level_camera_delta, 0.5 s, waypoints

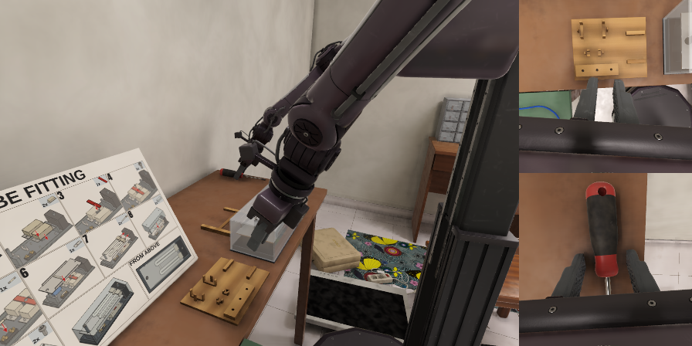R -77 438 1156, -46 88 14, 29 0 96, 48. L 3 300 457, -36 91 22, 52 0 86, 18. Base. Camera 454, 1 35 94, 100 -2 0

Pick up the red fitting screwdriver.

R500500500500500500469 L500500500500500500500 B500500500
